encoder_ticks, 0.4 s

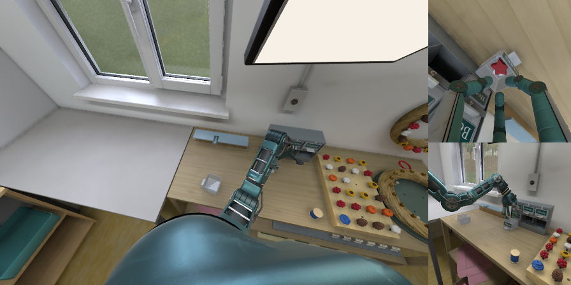R joints 52 32 88 -23 -81 -134, 393 -451 87, 20 -10 -97, 15 99 -7, 28, tips 0 -23 152, 18 10 152, -19 11 153. Torso joints 644. Base. Camera 101 -26 732, 59 -21 -78, -33 -94 0
2643,2410,3054,1784,1127,526,28,0,-23,152,18,10,152,-19,11,153,644,0,0,2048

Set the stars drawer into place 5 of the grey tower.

2639,2269,3238,1769,1152,784,13,0,-18,151,15,9,151,-14,9,151,644,0,0,2048
